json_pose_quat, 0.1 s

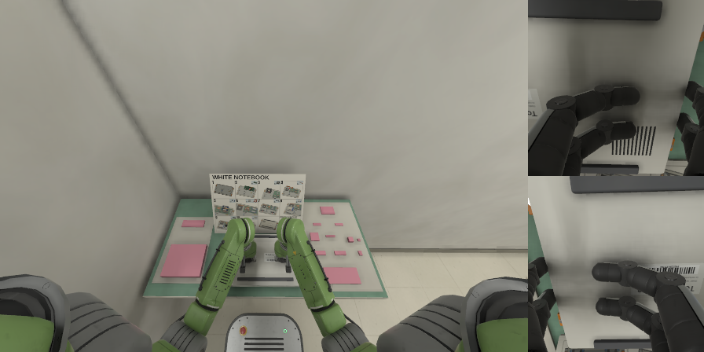R 364 -84 39, 0 0 -100, 0 100 0, 43, tips 18 -71 146, 18 -12 128, -18 -12 128, -18 -71 145. L 362 75 40, 0 0 -100, 0 100 0, 44, tips 18 72 146, 18 12 128, -18 12 128, -18 72 146. Base. Camera 111 1 822, 68 0 -74, 0 -100 0
{"right": {"position": [0.364, -0.084, 0.039], "rotation": [0.002, -0.001, 1.000, -0.001], "gripper": 0.043, "thumb": [0.018, -0.071, 0.146], "index": [0.018, -0.012, 0.128], "middle": [-0.018, -0.012, 0.128], "ring": [-0.018, -0.071, 0.145]}, "left": {"position": [0.362, 0.075, 0.040], "rotation": [0.001, 0.001, 1.000, -0.001], "gripper": 0.044, "thumb": [0.018, 0.072, 0.146], "index": [0.018, 0.012, 0.128], "middle": [-0.018, 0.012, 0.128], "ring": [-0.018, 0.072, 0.146]}, "base": [0.000, 0.000, 0.000]}

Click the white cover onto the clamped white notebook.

{"right": {"position": [0.364, -0.083, 0.037], "gripper": 0.040, "thumb": [0.018, -0.068, 0.147], "ring": [-0.018, -0.068, 0.147]}, "left": {"position": [0.363, 0.075, 0.037], "rotation": [0.001, 0.001, 1.000, -0.002], "gripper": 0.040, "thumb": [0.018, 0.069, 0.147], "ring": [-0.018, 0.068, 0.147]}}
